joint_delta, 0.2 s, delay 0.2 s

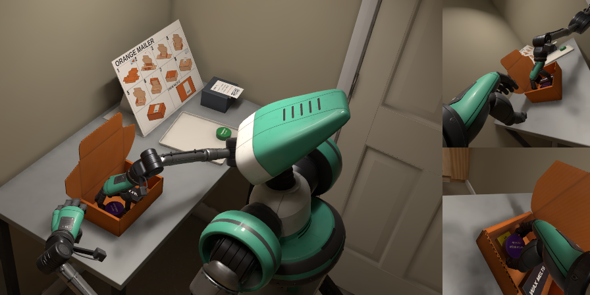R joints 67 18 -64 96 37 -74 36, 542 64 834, 1 1 -100, 86 51 1, 50, tips 15 13 124, 24 79 125, 6 78 125, -10 42 56, -22 42 51. L joints 22 42 15 106 102 -77 -48, 504 261 965, 28 -51 -82, -40 71 -58, 57, tips 14 -11 124, 21 -83 125, 4 -83 125, -12 -84 121, -27 -86 109. Torso joints 193. Base. Camera -243 1056 2158, 32 -70 -64, -86 -50 12

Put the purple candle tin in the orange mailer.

R498501498500498502501506t500497500i500504500m500504500r500500500l500500500 Lt500500500i500499500m500500500l500500500 B500500500
